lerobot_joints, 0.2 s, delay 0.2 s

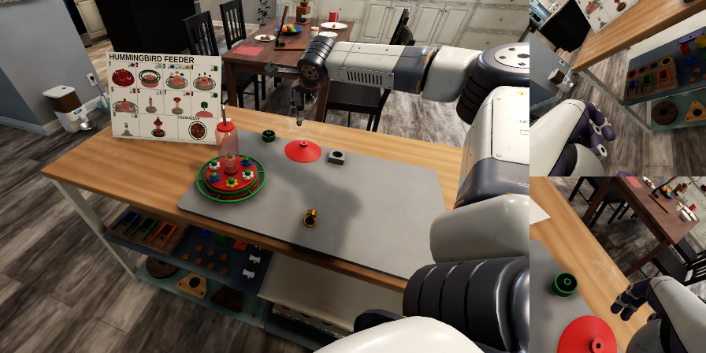R joints 117 64 -122 86 70 -61 59, 626 -490 167, -1 -1 -100, 85 -52 0, 52, tips 14 13 124, 23 81 126, 6 80 125, -10 40 66, -21 39 60. L joints 62 92 -76 126 72 -36 16, 450 340 76, 8 -4 -100, -90 42 -9, 23, tips 17 -20 106, 16 -73 108, 6 -44 74, -10 -40 66, -21 -39 59. Torso joints 650. Base. Head -33 44. Camera 119 -45 547, 61 -39 -69, -54 -84 0
{"right_j1.pos": 116.6, "right_j2.pos": 64.2, "right_j3.pos": -121.9, "right_j4.pos": 85.5, "right_j5.pos": 70.4, "right_j6.pos": -61.5, "right_j7.pos": 58.8, "right_grip.pos": 54, "right_thumb_x.pos": 14.3, "right_thumb_y.pos": 13.1, "right_thumb_z.pos": 124.0, "right_index_x.pos": 23.5, "right_index_y.pos": 80.7, "right_index_z.pos": 125.5, "right_middle_x.pos": 6.2, "right_middle_y.pos": 80.1, "right_middle_z.pos": 124.7, "right_ring_x.pos": -10.0, "right_ring_y.pos": 40.1, "right_ring_z.pos": 65.9, "right_little_x.pos": -21.2, "right_little_y.pos": 39.4, "right_little_z.pos": 59.6, "left_j1.pos": 61.9, "left_j2.pos": 92.2, "left_j3.pos": -76.5, "left_j4.pos": 125.7, "left_j5.pos": 71.6, "left_j6.pos": -36.4, "left_j7.pos": 15.7, "left_grip.pos": 24, "left_thumb_x.pos": 16.7, "left_thumb_y.pos": -20.2, "left_thumb_z.pos": 106.4, "left_index_x.pos": 16.5, "left_index_y.pos": -73.3, "left_index_z.pos": 107.7, "left_middle_x.pos": 6.4, "left_middle_y.pos": -43.6, "left_middle_z.pos": 73.8, "left_ring_x.pos": -9.6, "left_ring_y.pos": -39.8, "left_ring_z.pos": 65.7, "left_little_x.pos": -21.1, "left_little_y.pos": -39.2, "left_little_z.pos": 59.4, "t1.pos": 650.5, "forward.pos": 0.0, "left.pos": 0.0, "turn_left.pos": 0.0, "pan.pos": -32.8, "tilt.pos": 43.6}

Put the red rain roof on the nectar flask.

{"right_j1.pos": 108.0, "right_j2.pos": 68.8, "right_j3.pos": -120.5, "right_j4.pos": 77.5, "right_j5.pos": 80.5, "right_j6.pos": -44.4, "right_j7.pos": 30.7, "right_grip.pos": 55, "right_thumb_x.pos": 14.4, "right_thumb_y.pos": 13.1, "right_thumb_z.pos": 124.0, "right_index_x.pos": 23.4, "right_index_y.pos": 80.6, "right_index_z.pos": 125.6, "right_middle_x.pos": 6.1, "right_middle_y.pos": 79.9, "right_middle_z.pos": 124.7, "right_ring_x.pos": -10.0, "right_ring_y.pos": 40.1, "right_ring_z.pos": 66.0, "right_little_x.pos": -21.8, "right_little_y.pos": 39.3, "right_little_z.pos": 59.0, "left_j1.pos": 61.9, "left_j2.pos": 92.3, "left_j3.pos": -76.5, "left_j4.pos": 125.6, "left_j5.pos": 71.7, "left_j6.pos": -36.3, "left_j7.pos": 15.5, "left_grip.pos": 24, "left_thumb_x.pos": 17.0, "left_thumb_y.pos": -20.2, "left_thumb_z.pos": 106.4, "left_index_x.pos": 16.4, "left_index_y.pos": -73.2, "left_index_z.pos": 107.6, "left_middle_x.pos": 6.4, "left_middle_y.pos": -43.6, "left_middle_z.pos": 73.9, "left_ring_x.pos": -9.7, "left_ring_y.pos": -39.8, "left_ring_z.pos": 65.8, "left_little_x.pos": -21.0, "left_little_y.pos": -39.4, "left_little_z.pos": 59.1, "t1.pos": 650.6, "forward.pos": 0.0, "left.pos": 0.0, "turn_left.pos": 0.0, "pan.pos": -32.8, "tilt.pos": 43.6}
